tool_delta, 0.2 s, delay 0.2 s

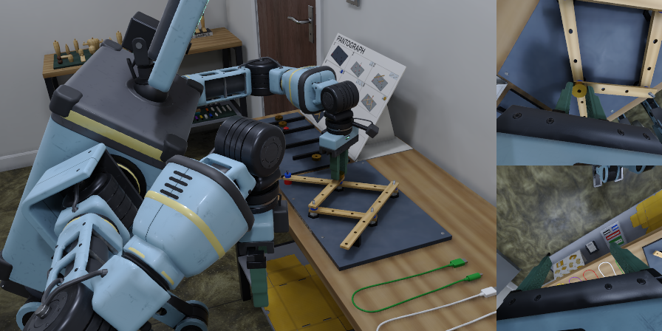R -21 513 612, 0 100 -1, 3 1 100, 110. L 184 686 1190, 0 100 0, -66 0 -75, 25. Base. Camera 744, -4 48 88, 100 8 0

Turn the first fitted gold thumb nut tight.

R500500500 L500500500500500479511 B500500500
